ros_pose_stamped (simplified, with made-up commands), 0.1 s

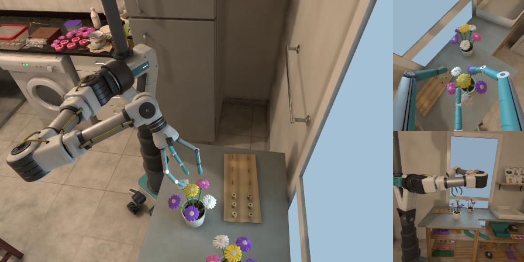R 512 -203 333, 58 0 -82, -64 -63 -45, 65, tips 0 -39 199, 34 19 199, -34 19 200. Base. Camera 907 -568 1127, -47 50 -73, 76 65 -5
pose: {position: {x: 0.5123, y: -0.2031, z: 0.3327}, orientation: {x: -0.860, y: 0.412, z: -0.273, w: 0.131}}
gripper: {position: 0.0652}
thumb: {thumb_x: 0.0000, thumb_y: -0.0390, thumb_z: 0.1990}
index: {index_x: 0.0338, index_y: 0.0194, index_z: 0.1991}
middle: {middle_x: -0.0339, middle_y: 0.0192, middle_z: 0.1997}
base: {forward: 0.0000, left: 0.0000, turn_left: 0.000}

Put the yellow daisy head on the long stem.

finished: true
